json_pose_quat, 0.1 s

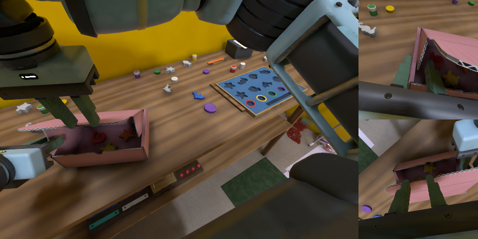R 451 57 207, 4 -1 -100, 30 95 0, 30. L 528 177 102, 79 -24 -56, -32 -95 -3, 26. Base. Head -24 48. Camera 217 -32 405, 61 -27 -74, -41 -91 0
{"right": {"position": [0.451, 0.057, 0.207], "rotation": [0.018, 0.154, 0.988, -0.002], "gripper": 0.030}, "left": {"position": [0.528, 0.177, 0.102], "rotation": [0.060, 0.871, -0.151, 0.463], "gripper": 0.026}, "base": [0.000, 0.000, 0.000], "head": [-0.418, 0.837]}

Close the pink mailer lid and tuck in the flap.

{"right": {"rotation": [0.020, 0.154, 0.988, -0.003]}, "left": {"position": [0.525, 0.178, 0.105], "rotation": [0.055, 0.878, -0.148, 0.452]}}
